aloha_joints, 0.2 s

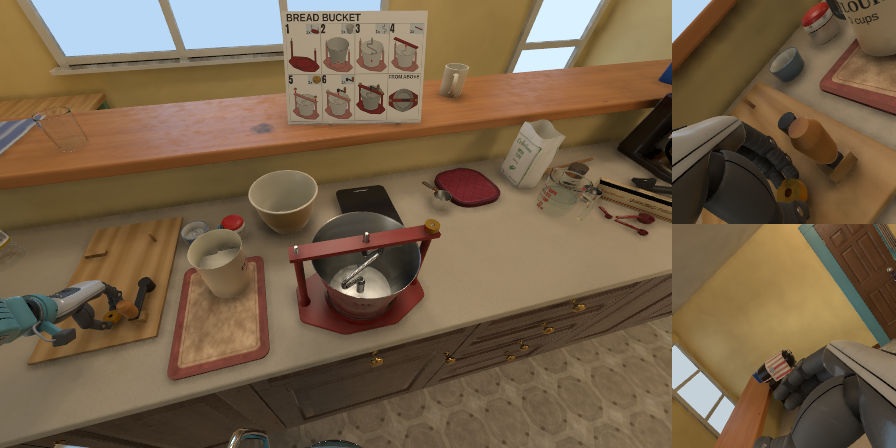R joints 65 71 -33 127 16 -95 146, 506 -446 530, 99 0 -14, 0 -100 0, 40, tips 15 19 124, 21 74 125, 4 74 125. L joints 103 99 -141 107 35 -22 55, 335 515 34, 0 0 -100, -99 -14 0, 20, tips 16 -30 124, 24 -64 125, 7 -66 125. Torso joints 432. Base. Head 5 46. Camera 113 7 590, 70 6 -72, 8 -100 0
[1.802, 1.725, -2.457, 1.869, 0.620, -0.383, 0.954, 0.21, 0.016, -0.030, 0.124, 0.024, -0.064, 0.125, 0.007, -0.066, 0.125, 1.127, 1.238, -0.571, 2.213, 0.287, -1.650, 2.544, 0.42, 0.015, 0.019, 0.124, 0.021, 0.074, 0.125, 0.004, 0.074, 0.125, 0.432, 0.000, 0.000, 0.000, 0.081, 0.799]

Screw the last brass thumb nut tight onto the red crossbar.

[1.672, 1.777, -2.236, 1.951, 0.741, -0.473, 0.845, 0.05, 0.016, -0.045, 0.120, 0.022, -0.058, 0.123, 0.006, -0.057, 0.122, 1.122, 1.241, -0.572, 2.214, 0.286, -1.647, 2.549, 0.42, 0.015, 0.020, 0.124, 0.021, 0.074, 0.125, 0.004, 0.075, 0.125, 0.433, 0.000, 0.000, 0.000, 0.082, 0.799]
